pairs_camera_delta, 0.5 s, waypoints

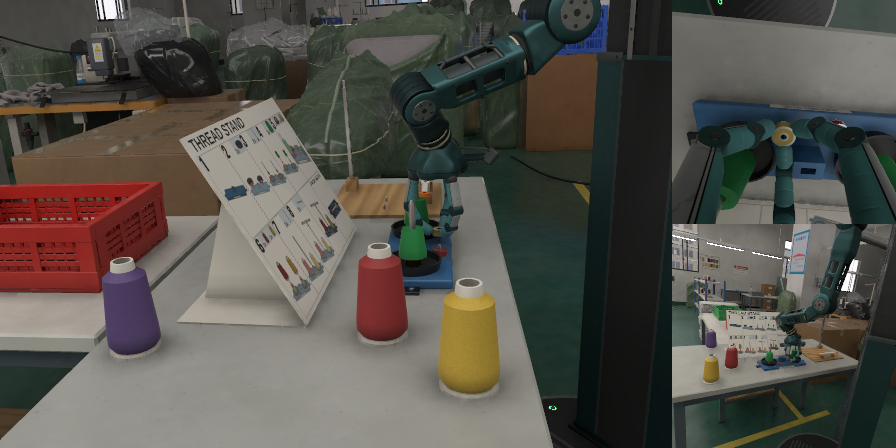R 179 5 1144, 7 95 30, -56 29 -78, 21, tips 0 -20 152, 16 9 151, -16 9 151. Base. Camera 1145, -6 -95 -30

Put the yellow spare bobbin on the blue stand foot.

position x=+1 y=+14 z=+5 grip=-15 thumb thumb_x=+0 thumb_y=+5 thumb_z=-2 index index_x=-6 index_y=-6 index_z=-3 middle middle_x=+7 middle_y=-6 middle_z=-4
